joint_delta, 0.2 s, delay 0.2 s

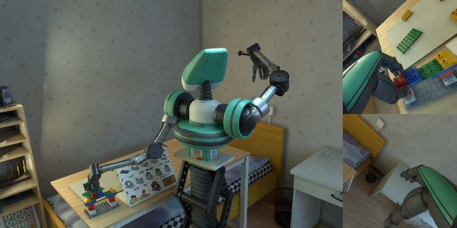R joints 120 16 -80 69 -99 95 -128, 528 -20 676, 0 0 -100, 100 0 0, 96, tips 15 -12 123, 21 106 124, 4 106 125, -13 107 122, -28 104 102. L joints -37 -2 146 55 58 -78 -78, -452 458 111, 2 0 -100, -15 -99 0, 26, tips 15 -26 123, 24 -67 125, 7 -67 125, -10 -43 56, -22 -42 51. Torso joints 444. Base. Camera -1125 -858 971, 68 68 -27, 69 -72 -4

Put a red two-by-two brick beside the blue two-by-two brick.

R501499500501500501502500t500500500 L497505498481501507491485t504472490i498516495m499511495r500501500l500500500 B500500500
